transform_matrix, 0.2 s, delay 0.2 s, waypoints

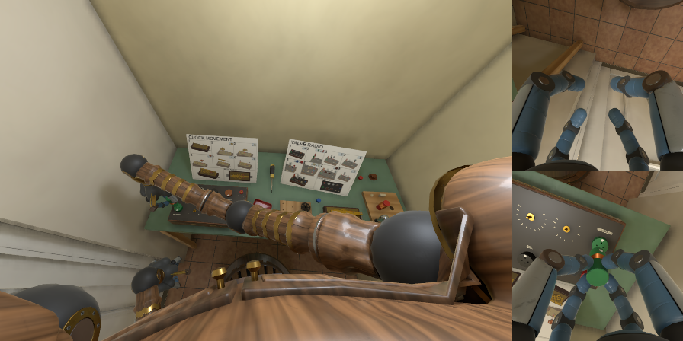R 514 339 211, -1 -2 -100, 65 76 -2, 26, tips 0 -22 178, 23 0 178, 0 23 178, -23 0 178. L 214 392 34, 15 16 -98, -72 -66 -22, 59, tips 0 40 179, 39 0 179, 0 -39 179, -39 0 179. Base. Camera 102 -8 991, 53 -10 -84, -19 -98 0
right matrix: -0.760 0.650 -0.009 0.514 0.650 0.760 -0.017 0.339 -0.004 -0.018 -1.000 0.211; gripper: 0.026; thumb: 0.000 -0.022 0.178; index: 0.023 0.000 0.178; middle: 0.000 0.023 0.178; ring: -0.023 0.000 0.178
left matrix: 0.676 -0.721 0.148 0.214 -0.736 -0.658 0.157 0.392 -0.016 -0.215 -0.976 0.034; gripper: 0.059; thumb: 0.000 0.040 0.179; index: 0.039 0.000 0.179; middle: 0.000 -0.039 0.179; ring: -0.039 0.000 0.179
base: 0.000 0.000 0.000

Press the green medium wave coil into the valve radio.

right matrix: -0.756 0.654 -0.002 0.515 0.654 0.756 -0.001 0.343 0.001 -0.002 -1.000 0.198; gripper: 0.011; thumb: 0.000 -0.008 0.170; index: 0.002 -0.002 0.166; middle: 0.000 0.001 0.166; ring: -0.001 0.001 0.165
left matrix: 0.676 -0.721 0.149 0.213 -0.736 -0.658 0.158 0.392 -0.016 -0.217 -0.976 0.035; gripper: 0.060; index: 0.040 0.000 0.179; middle: 0.000 -0.040 0.179; ring: -0.040 0.000 0.179
